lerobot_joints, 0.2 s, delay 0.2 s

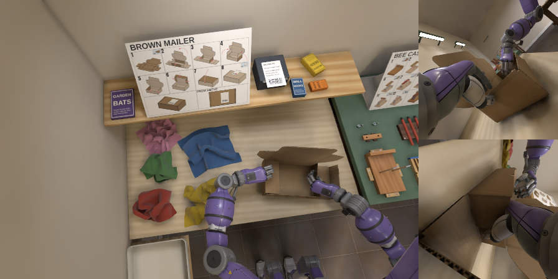R joints 35 30 -26 114 31 -43 -65, 526 -102 27, 77 -12 -63, 15 99 1, 0, tips 14 40 124, 20 53 126, 4 53 125, -12 51 122. L joints 73 44 -51 70 139 -63 -108, 559 135 91, 27 -61 -74, 10 79 -61, 17, tips 15 -30 123, 21 -62 124, 4 -63 123, -13 -71 122. Torso joints 389. Base. Camera 376 407 1216, 32 -3 -95, -13 -99 -1
{"right_j1.pos": 35.1, "right_j2.pos": 29.6, "right_j3.pos": -26.3, "right_j4.pos": 114.1, "right_j5.pos": 30.6, "right_j6.pos": -43.4, "right_j7.pos": -64.7, "right_grip.pos": 0, "right_thumb_x.pos": 14.3, "right_thumb_y.pos": 39.7, "right_thumb_z.pos": 124.2, "right_index_x.pos": 20.4, "right_index_y.pos": 53.2, "right_index_z.pos": 125.6, "right_middle_x.pos": 3.9, "right_middle_y.pos": 52.9, "right_middle_z.pos": 125.0, "right_ring_x.pos": -12.1, "right_ring_y.pos": 51.2, "right_ring_z.pos": 122.1, "left_j1.pos": 73.0, "left_j2.pos": 44.1, "left_j3.pos": -50.7, "left_j4.pos": 70.0, "left_j5.pos": 138.6, "left_j6.pos": -63.0, "left_j7.pos": -108.5, "left_grip.pos": 18, "left_thumb_x.pos": 15.0, "left_thumb_y.pos": -30.1, "left_thumb_z.pos": 122.8, "left_index_x.pos": 20.7, "left_index_y.pos": -62.0, "left_index_z.pos": 124.1, "left_middle_x.pos": 4.0, "left_middle_y.pos": -63.1, "left_middle_z.pos": 123.3, "left_ring_x.pos": -12.9, "left_ring_y.pos": -70.9, "left_ring_z.pos": 122.0, "t1.pos": 388.9, "forward.pos": 0.0, "left.pos": 0.0, "turn_left.pos": 0.0}

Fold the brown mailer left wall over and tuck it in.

{"right_j1.pos": 34.8, "right_j2.pos": 29.5, "right_j3.pos": -26.6, "right_j4.pos": 113.1, "right_j5.pos": 30.3, "right_j6.pos": -42.4, "right_j7.pos": -65.3, "right_grip.pos": 0, "right_thumb_x.pos": 18.6, "right_thumb_y.pos": 53.4, "right_thumb_z.pos": 119.4, "right_index_x.pos": 20.3, "right_index_y.pos": 44.9, "right_index_z.pos": 122.6, "right_middle_x.pos": 4.2, "right_middle_y.pos": 51.5, "right_middle_z.pos": 124.3, "right_ring_x.pos": -12.0, "right_ring_y.pos": 48.6, "right_ring_z.pos": 120.8, "left_j1.pos": 73.6, "left_j2.pos": 44.4, "left_j3.pos": -51.2, "left_j4.pos": 70.3, "left_j5.pos": 137.7, "left_j6.pos": -62.6, "left_j7.pos": -107.8, "left_grip.pos": 28, "left_thumb_x.pos": 15.1, "left_thumb_y.pos": -23.9, "left_thumb_z.pos": 123.1, "left_index_x.pos": 20.7, "left_index_y.pos": -70.8, "left_index_z.pos": 124.3, "left_middle_x.pos": 4.0, "left_middle_y.pos": -71.0, "left_middle_z.pos": 123.5, "left_ring_x.pos": -12.9, "left_ring_y.pos": -81.0, "left_ring_z.pos": 122.0, "t1.pos": 388.6, "forward.pos": 0.0, "left.pos": 0.0, "turn_left.pos": 0.0}
